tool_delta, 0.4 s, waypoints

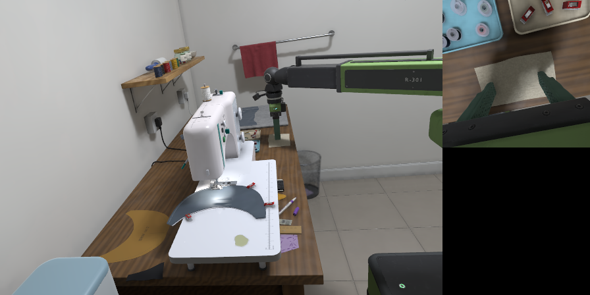R 182 480 1342, 0 100 0, 14 0 99, 81. Camera 1253, -5 35 93, 99 15 0

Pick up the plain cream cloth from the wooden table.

R500500502500500500500
